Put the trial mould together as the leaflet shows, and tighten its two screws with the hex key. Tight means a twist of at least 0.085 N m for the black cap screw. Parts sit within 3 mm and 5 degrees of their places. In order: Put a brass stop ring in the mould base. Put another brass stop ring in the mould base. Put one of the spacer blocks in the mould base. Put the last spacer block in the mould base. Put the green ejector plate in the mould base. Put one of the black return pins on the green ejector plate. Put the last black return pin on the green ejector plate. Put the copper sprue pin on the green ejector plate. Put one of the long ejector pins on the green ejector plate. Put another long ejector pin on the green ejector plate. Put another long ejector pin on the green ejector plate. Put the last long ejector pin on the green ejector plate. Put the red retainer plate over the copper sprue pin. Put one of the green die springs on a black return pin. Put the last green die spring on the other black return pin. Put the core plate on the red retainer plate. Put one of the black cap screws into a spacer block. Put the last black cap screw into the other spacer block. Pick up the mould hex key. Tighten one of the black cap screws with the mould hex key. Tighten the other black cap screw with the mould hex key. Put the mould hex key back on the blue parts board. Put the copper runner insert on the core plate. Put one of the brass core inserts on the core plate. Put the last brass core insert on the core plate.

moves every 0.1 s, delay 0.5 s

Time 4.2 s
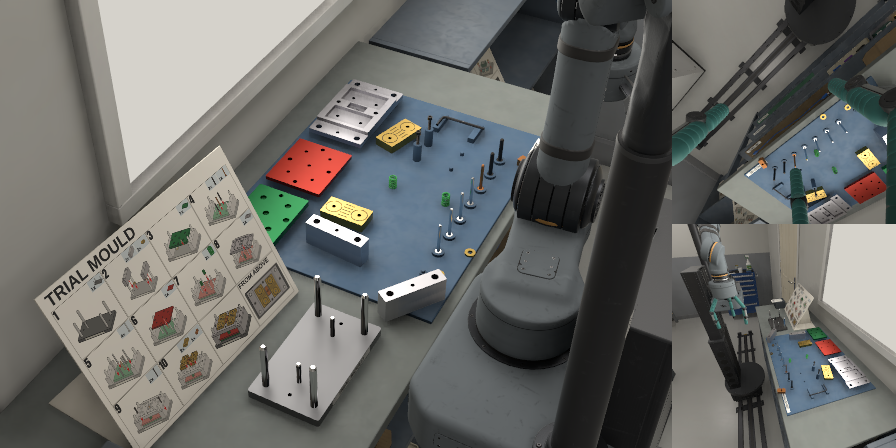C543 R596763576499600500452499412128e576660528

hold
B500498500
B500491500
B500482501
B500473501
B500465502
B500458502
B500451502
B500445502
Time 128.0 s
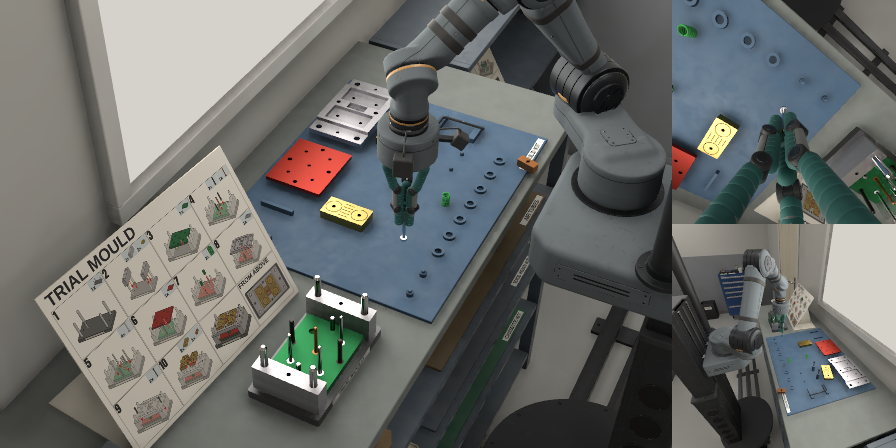C543 R523804583501600500579499439004e569699605

R464495458499484501500
R465499459499485501500
R471512466500487502500
R479525476500490502500
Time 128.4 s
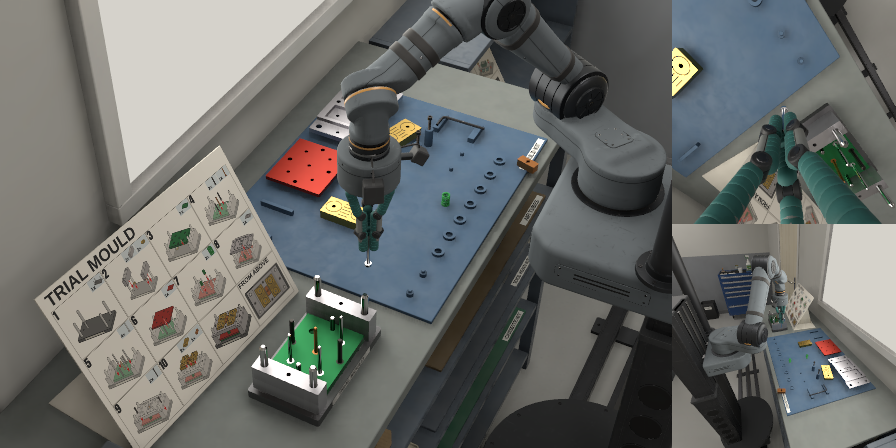C543 R507801565501600500592499460004e554705593

R489527488
R496521498499499501500
R500510501
R501503501
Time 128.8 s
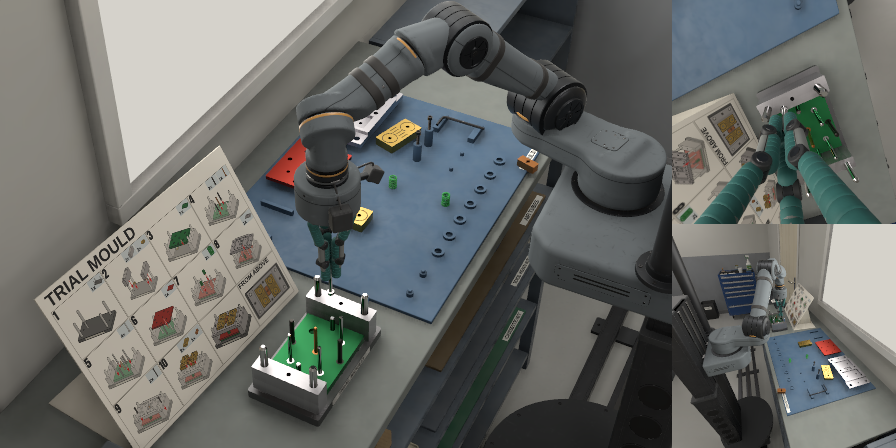C543 R492800546502600500599498484004e538712578

hold
hold
hold
R500502500
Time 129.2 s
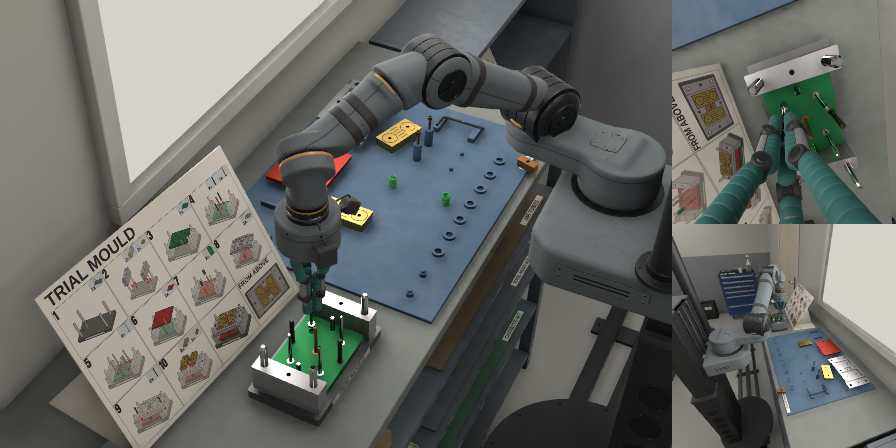C543 R486810539501600500600499493004e532719572

R500505500
R500506500
R500505500
R500505500
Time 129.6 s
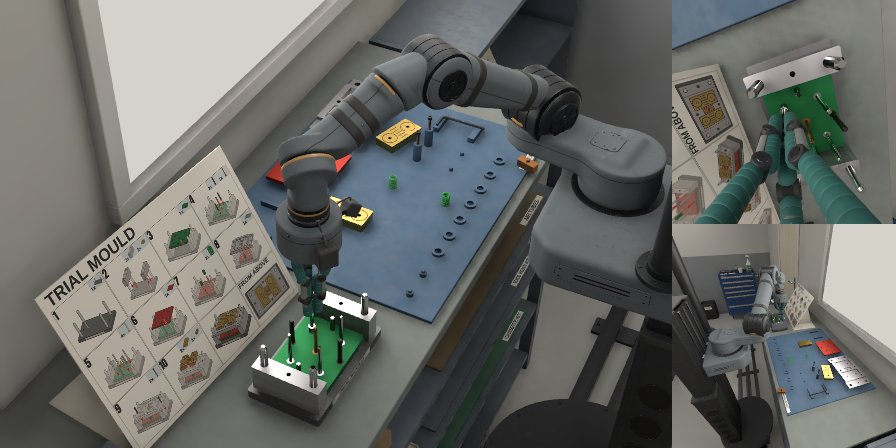C543 R486811540500600500600500493004e532719572

R500505500
R500504500
hold
R500500500
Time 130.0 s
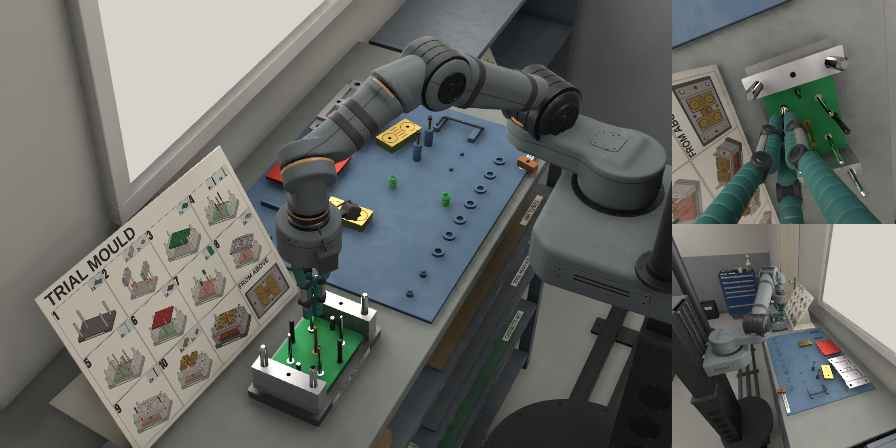C543 R486813540501600500600499493004e532720572

hold
hold
hold
R500500500500500500510
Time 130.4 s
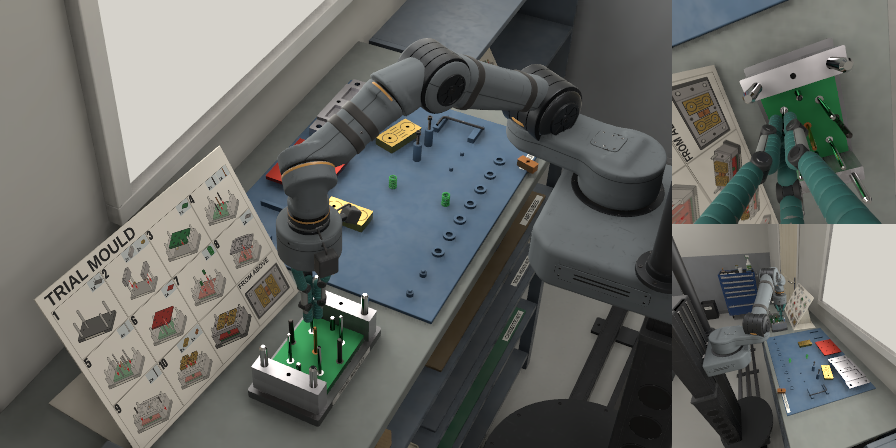C543 R486814540501600500600499493004e532721572

hold
hold
hold
R500497500
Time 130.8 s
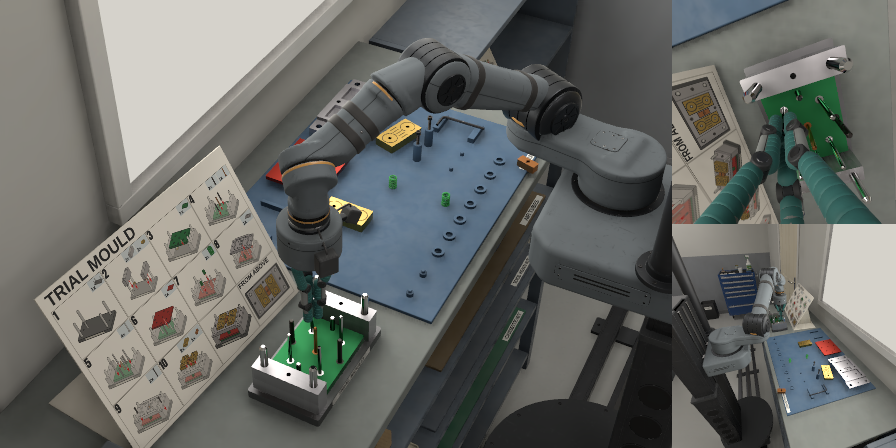C543 R486814540500600500600499493004e532721572

R500489500e502500502
R500479502499503501500e507492507
R501470505496509503500
R501472506495511504500
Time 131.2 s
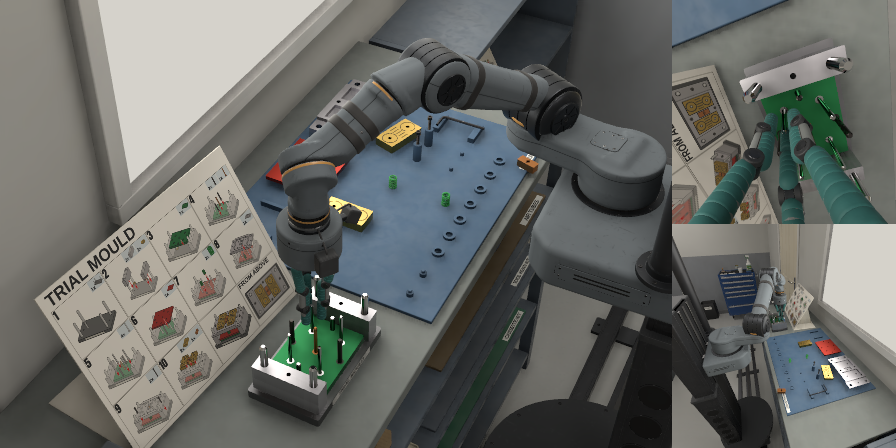C543 R486814540501600500600499493016e532721572

R501485504e507484507
Re500485498
Re498487495
Re499488495
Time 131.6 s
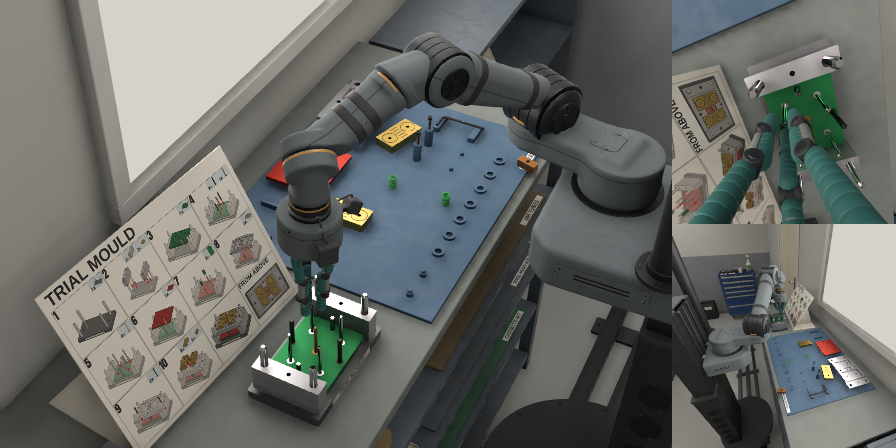C543 R486808540499600498599501489016e533719573

R501499501500500500515e499489495
R501494506497508502500e507485506
R502486514492520505500
R504483524489527506500
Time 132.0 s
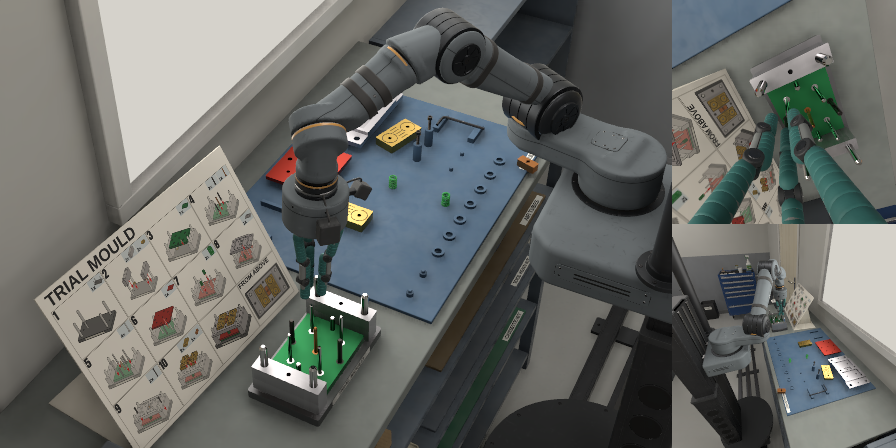C543 R486802541496600495598503481016e537712577

R505487529488529504500
R505493529489530503500
R504498528489530502500
R505500529489530502500
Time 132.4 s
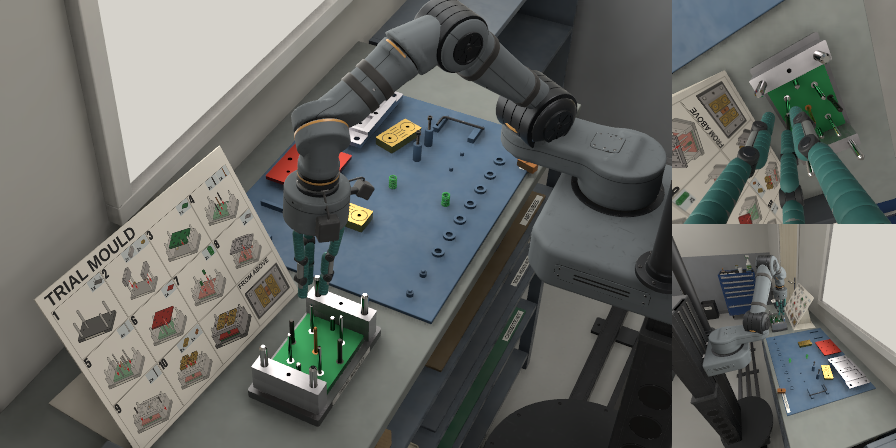C543 R486800543493599492596505472028e538706577

R505500531489530502500
R505501530489529502500
R504503529489529501500
R504503529488529502500
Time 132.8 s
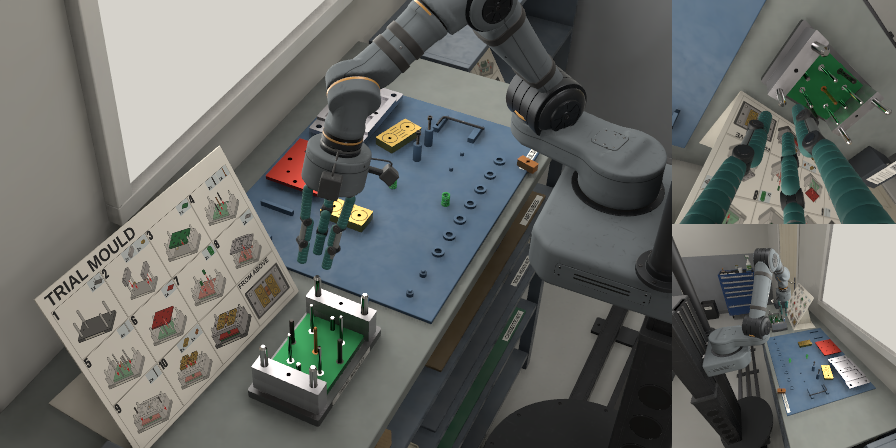C543 R488796555479596482573503432031e550698591

R504503530488530503500
R505503531489530503500
R505502530488529503500
R504503530488528503500
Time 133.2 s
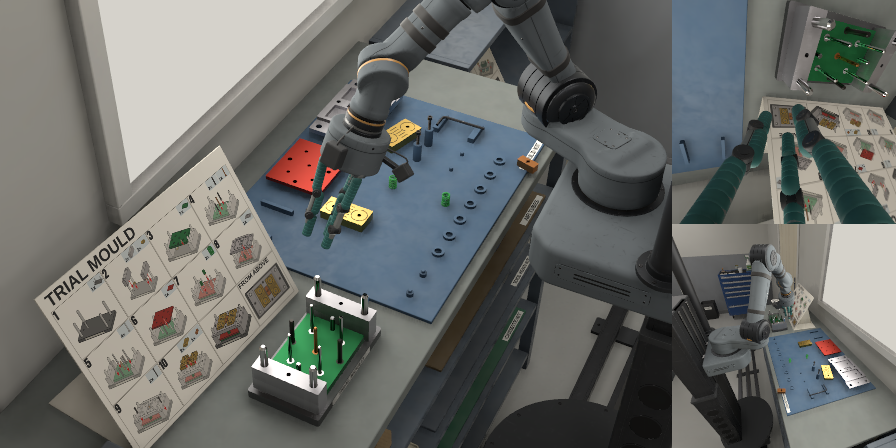C543 R490796569466592478536491407031e560695602

R505503532488529504500
R505503533488529505500
R505503533488528506500
R505503533488528507500
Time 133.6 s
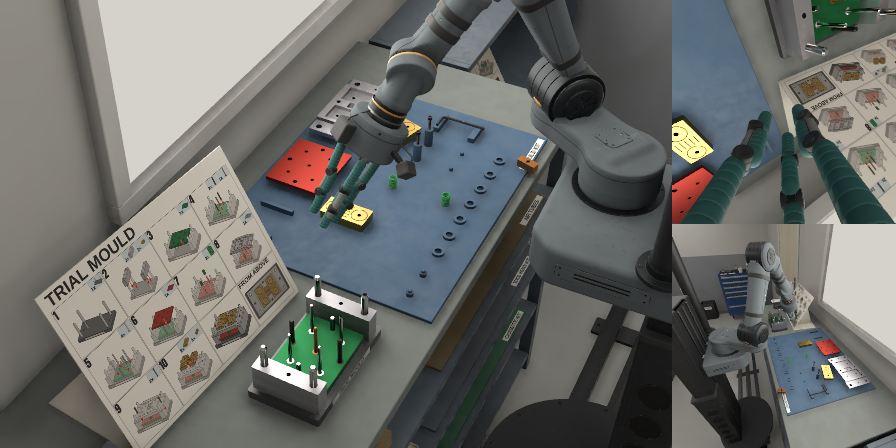C543 R492797582452586481492474404031e567692608

R505503534488528508500
R505503536488528508500
R506504537488528509500
R506505538489528511500
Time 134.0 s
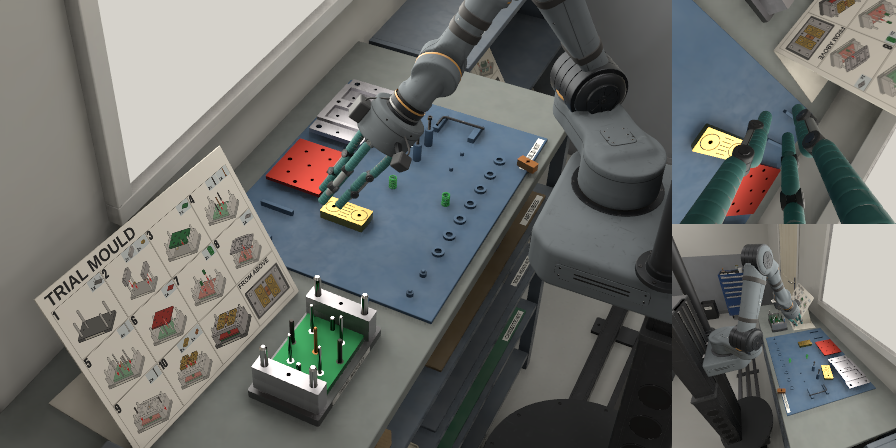C543 R495799599438578492451453426031e576695614

R506508539489528512500
R506512539489527514500
R506517539490526515500
R505523534492524516500
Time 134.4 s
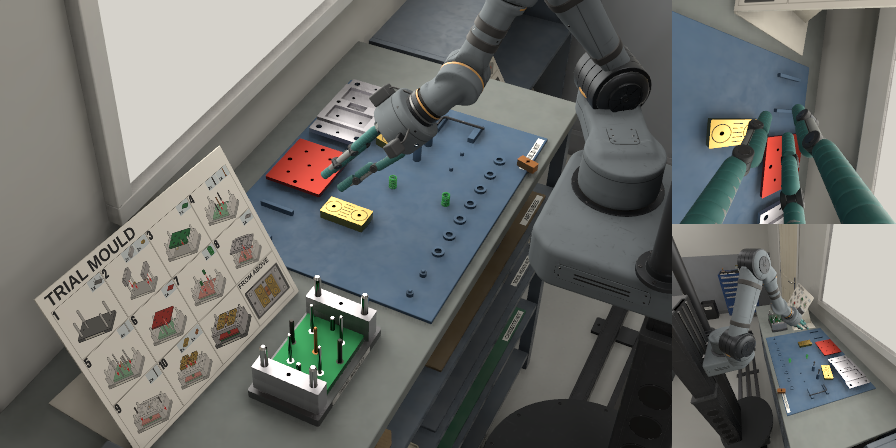C543 R497800614428569507434435462031e579698615

R503528525493520516500
R502526515495514513500e478542489
R502519508497508509500e481530492
R500511504498504505500e488516496
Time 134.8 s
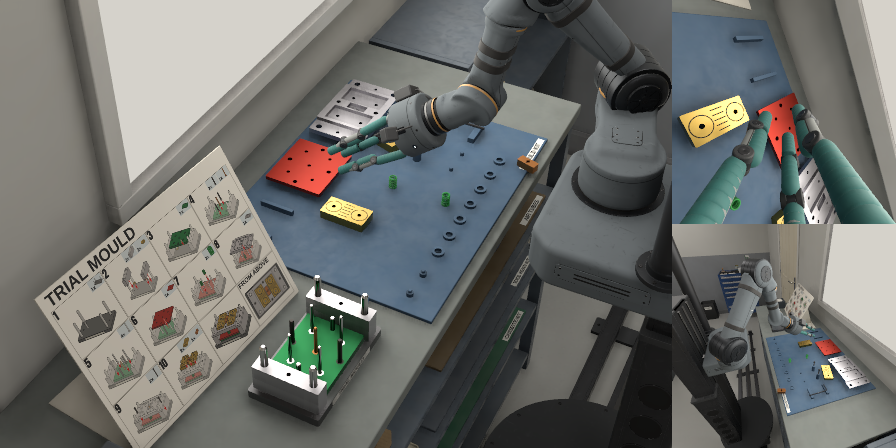C543 R500804630423558526440420497031e577704614

Re493507498
hold
hold
hold
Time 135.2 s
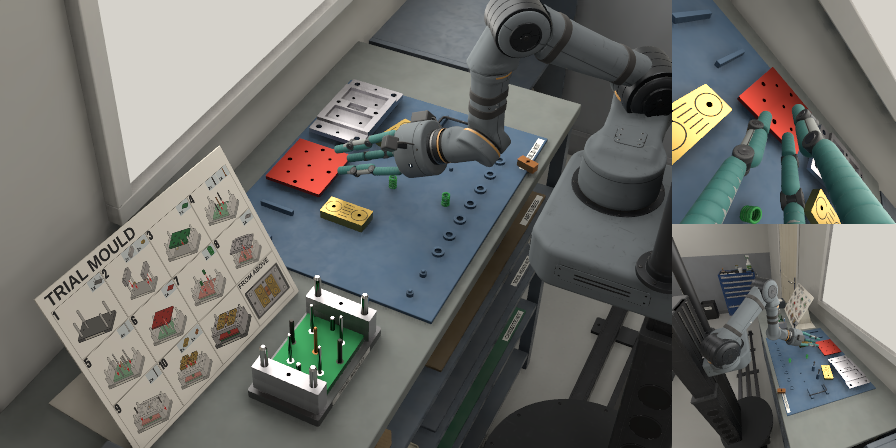C543 R502816640420543542461410519031e567725609

hold
R498507503
R496515506
R496519506
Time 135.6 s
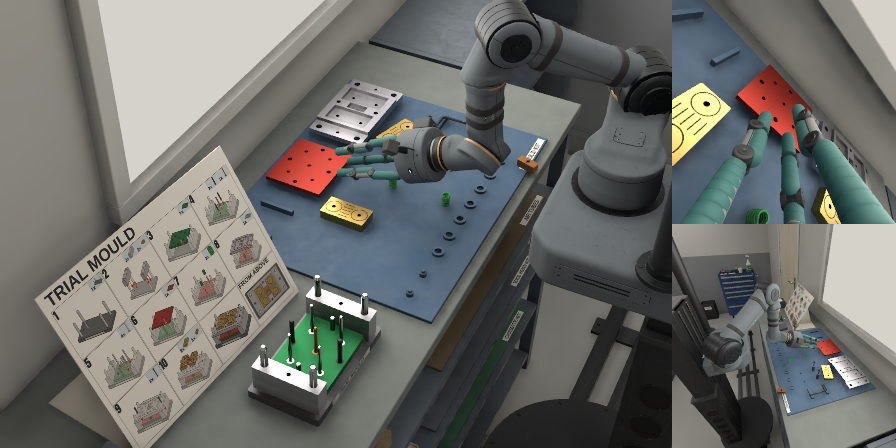C543 R502817640420542543463409520031e565726609

R497518504
R496511503
R494504503
R492501504
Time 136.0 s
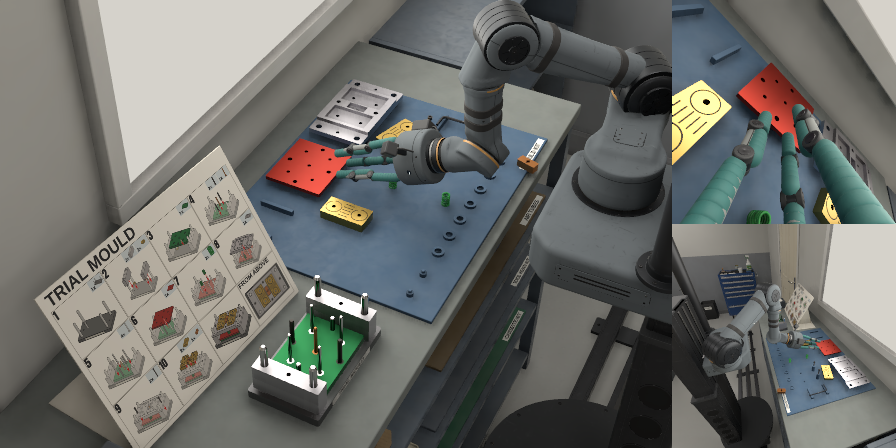C543 R501819641420542543463409520031e564727609

R491500505
R489500506
R488501506
R488501507
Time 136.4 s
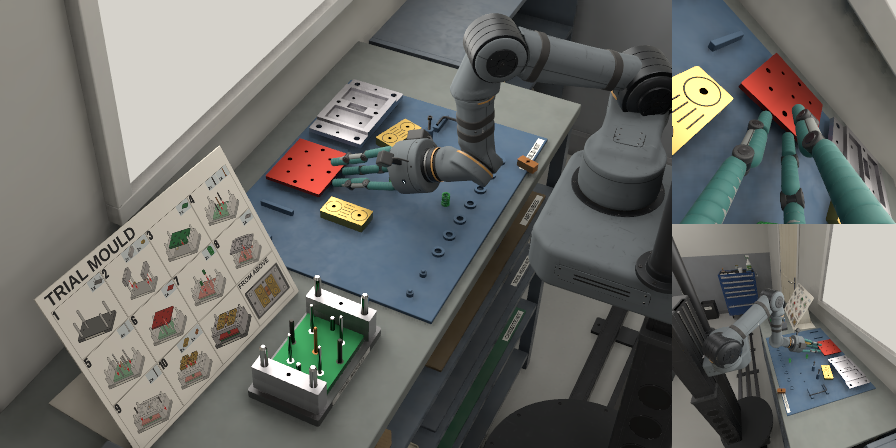C543 R499825643420542543463409520031e561735612

R488501507
R488501506
R490501505500500500500
hold
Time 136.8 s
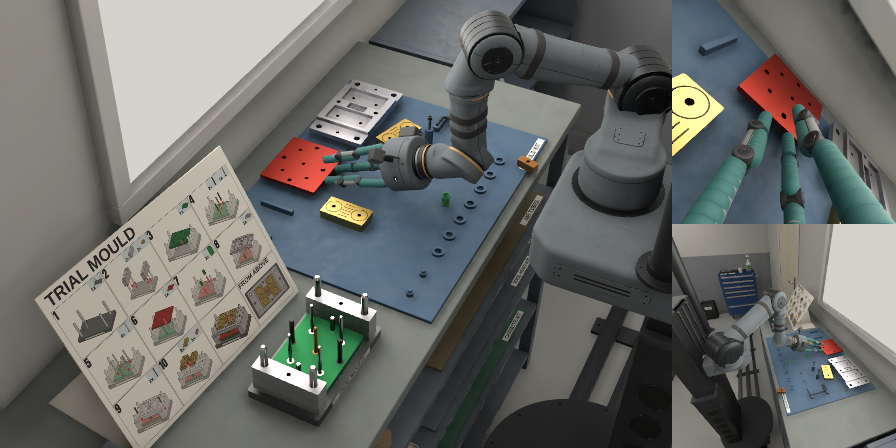C543 R495825645420542543463409520031e559735613

R501500500
R503500498
R503500498
R502500499
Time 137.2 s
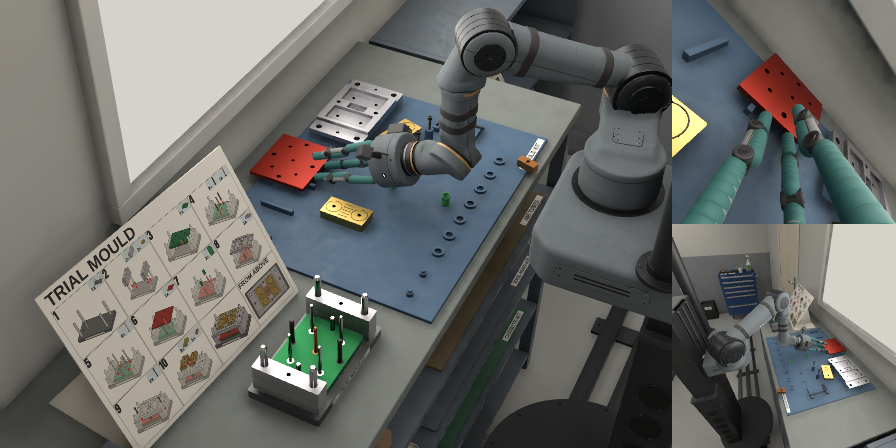C543 R490825648420542543463409520031e557735617

hold
hold
R497500501502500504503
R494501502504500508500
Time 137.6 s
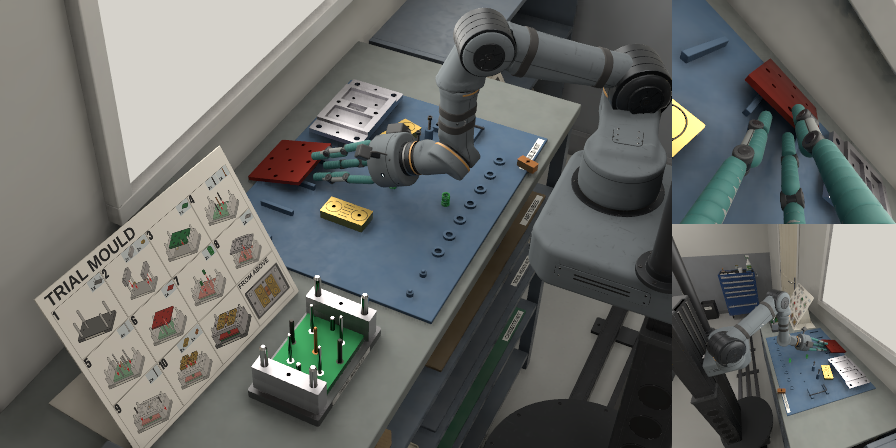C543 R490825648420542543463409520031e557735616

R493502503503500506500
R493502503
R495501502
hold
hold
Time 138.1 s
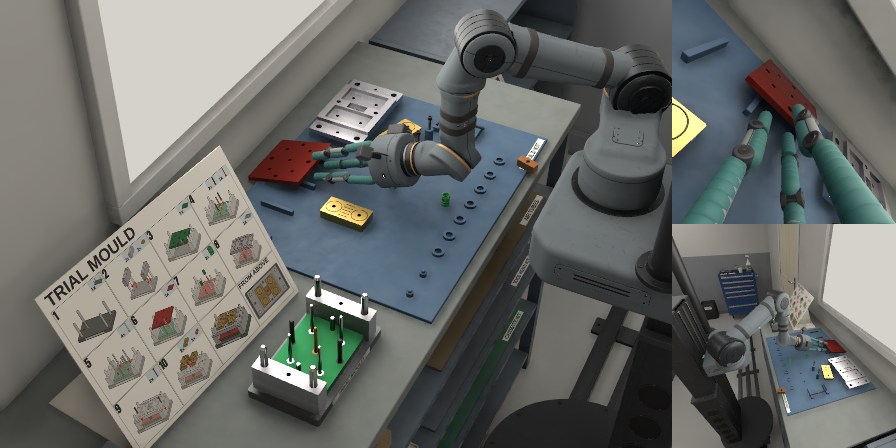C543 R490825648419540544465408519031e557737616

R500500500501500500466
hold
hold
hold
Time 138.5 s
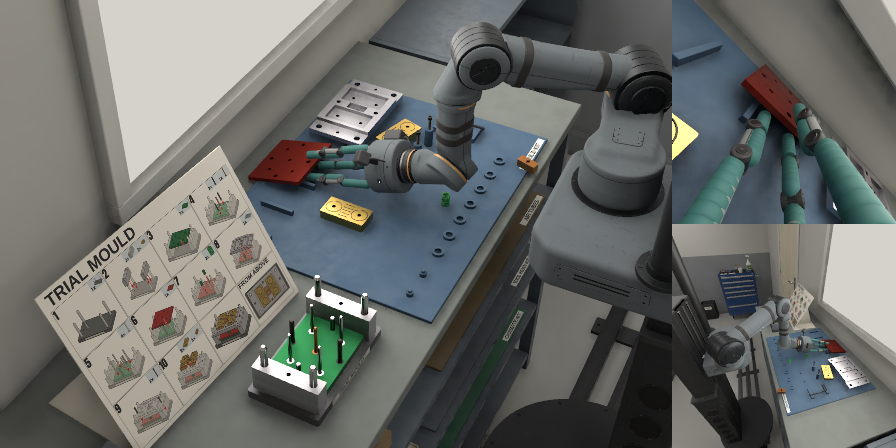C543 R487826649418535545470406517034e556742616

hold
hold
hold
hold
hold
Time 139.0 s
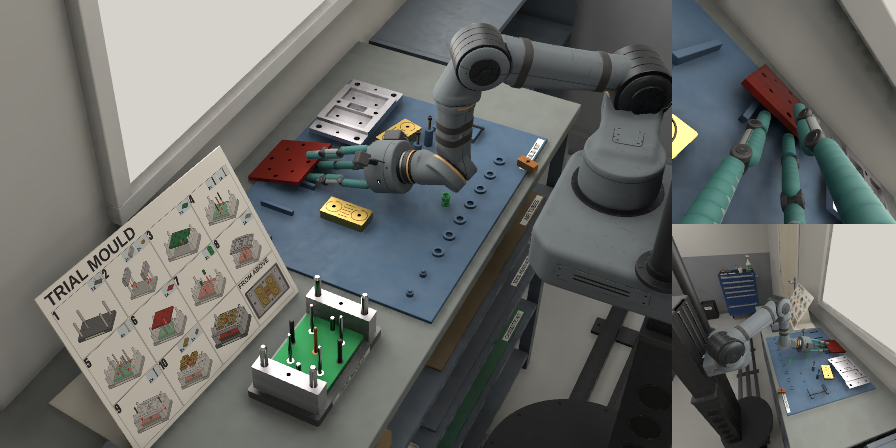C543 R487826649418534545470406516034e556742616

R500500500499500500500
hold
R501501500
hold
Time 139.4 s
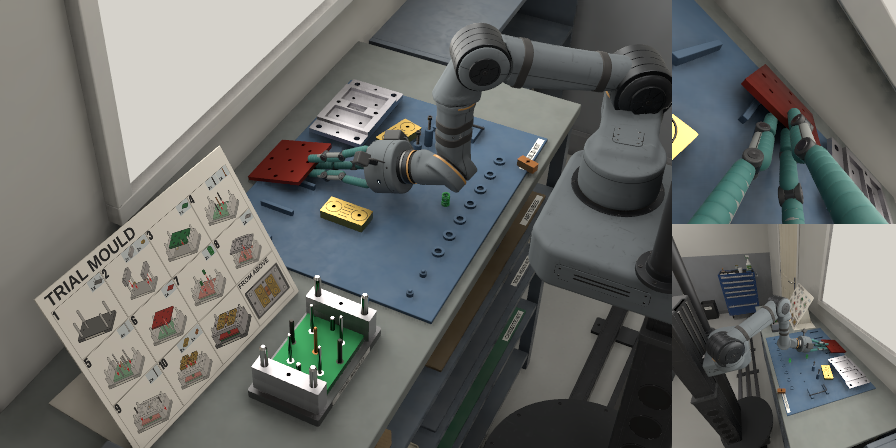C543 R487826649417534545470406516017e556742616

hold
hold
R501492500
R501482499
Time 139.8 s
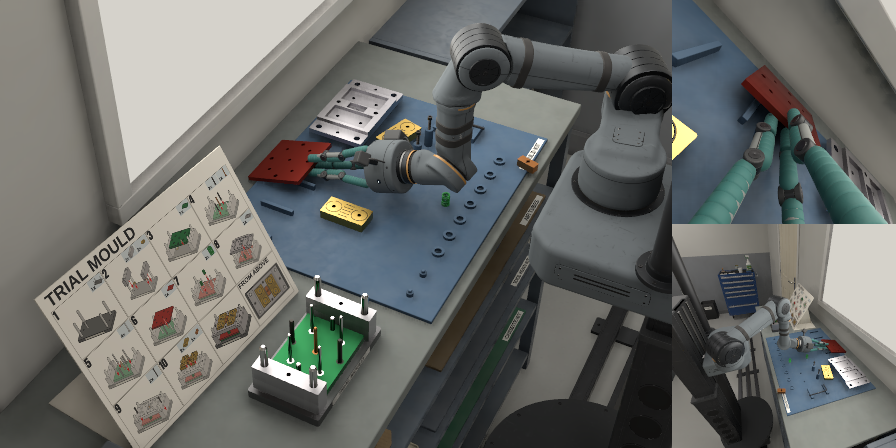C543 R487826649417534545470406516016e556742616

R501468498
R500455495501500502500
R503451485
R505453475502500503500
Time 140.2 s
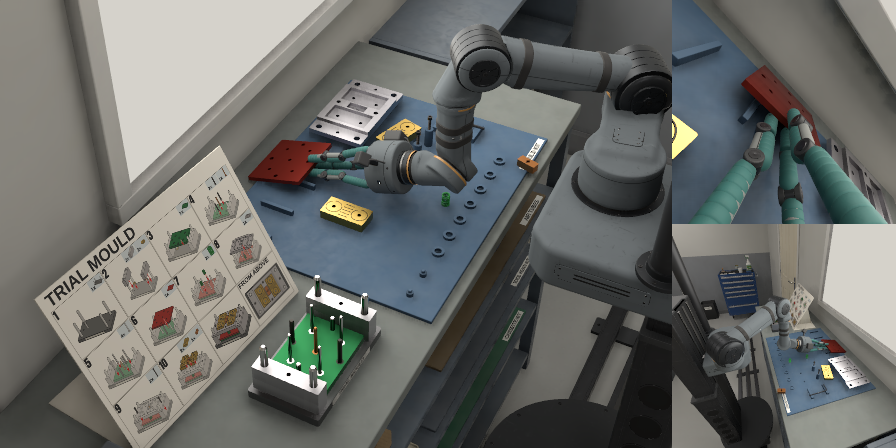C543 R487826649417533545470406515016e557741616

R507461465502500504500
R509470457502500505500e511483466
R509475453503500505500e503489461
R509478452503500505500e500490459
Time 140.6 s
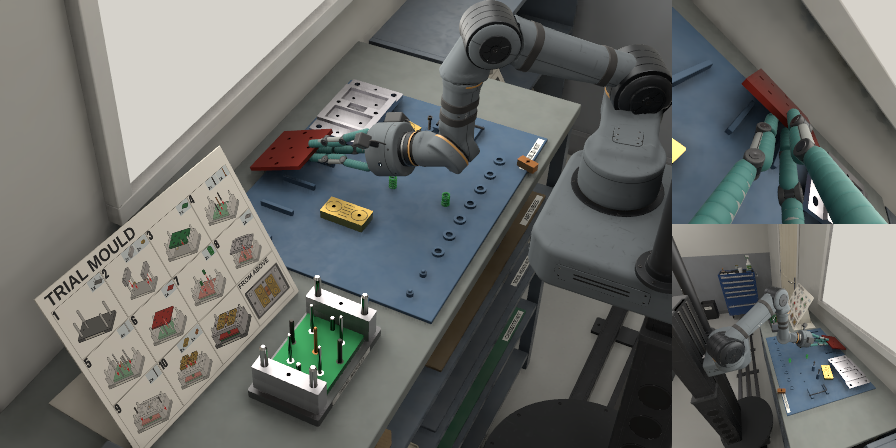C543 R488811647418535545469406517015e563725614

R510479451502499505500e501493459
R510479450502499505500e507493462
R510481450503500505500e507496461
R509484449503500505500e503498459
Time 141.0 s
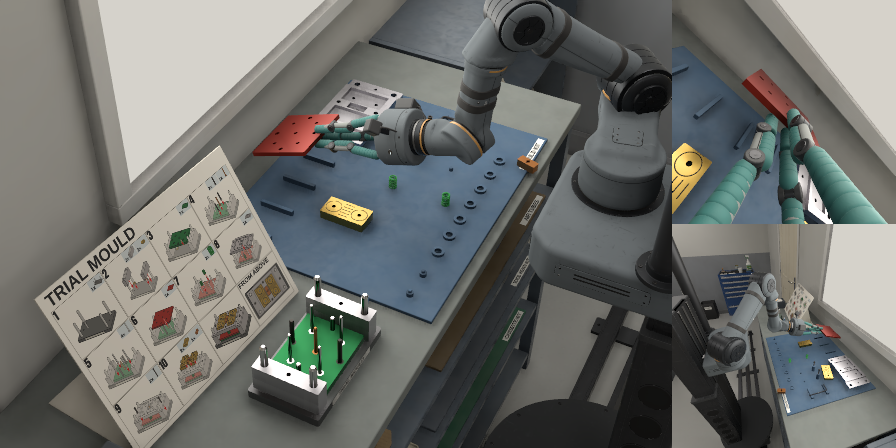C543 R491797634417532545472405516015e568716605

R507486447502499505500e501500458
R506488447502500505500e501503459
R506490447503500505500e499506456
R506493447503499505500e500511457
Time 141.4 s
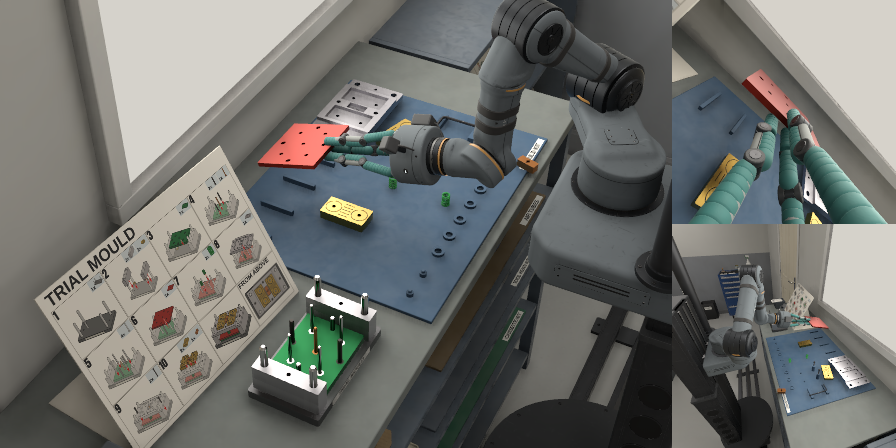C543 R496788613415526546477404513015e570711588

R504496446503499505500
R504498447503499505500
R503500447502498505500
R501502447502498504500
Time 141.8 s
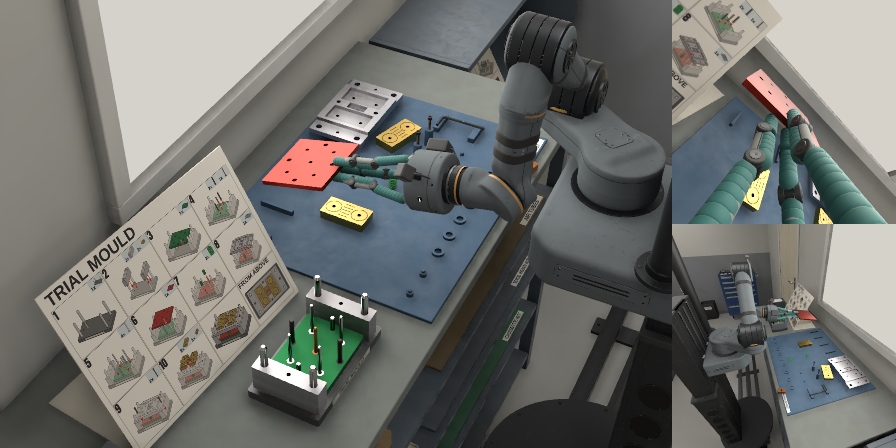C543 R499782590414520547482402510015e571710571

R500504447502499504500
R500506447502498505500
R500508448502498505500
R500511450502498504500
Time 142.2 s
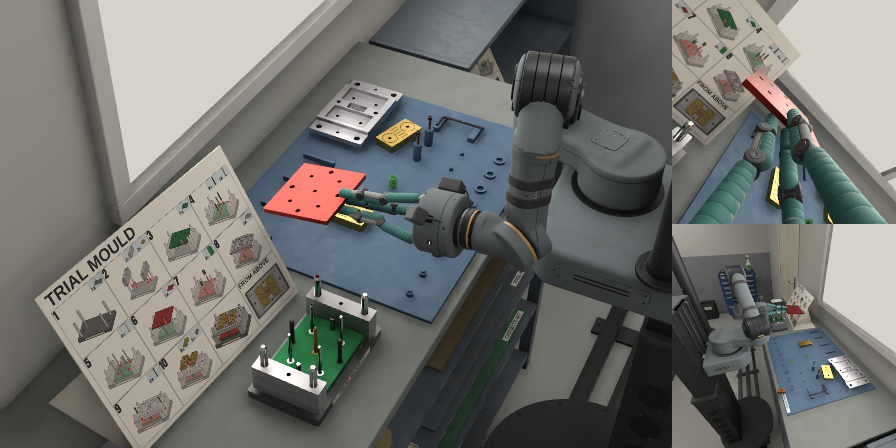C543 R501780567414513549488401506015e571716554

R500522456502498503500
R500533464502498503500
R499540478
R499542491500498501500
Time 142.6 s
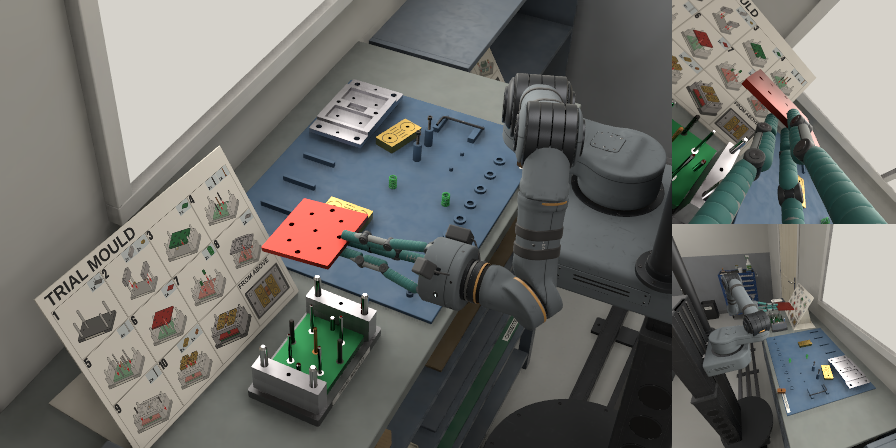C543 R502782543413507549494400503015e571727539

R499534499
R500522501
R500510500
hold
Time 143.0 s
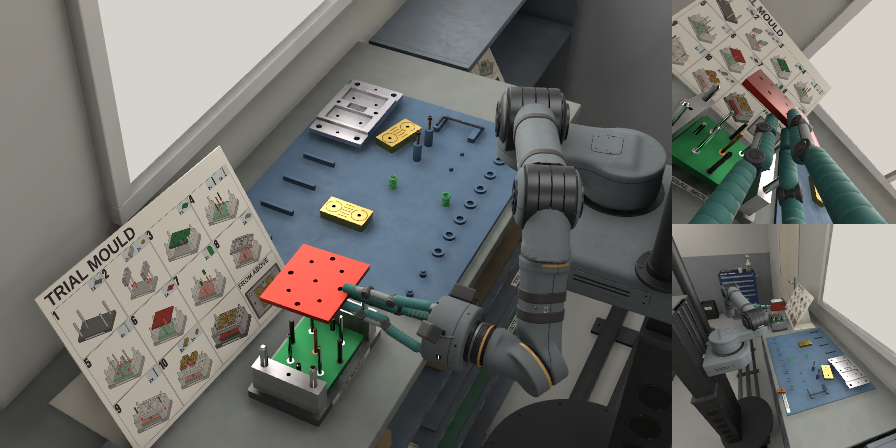C543 R502795522413501549498400500015e570748521

R500500501
hold
R500499501501500502500
R500501501
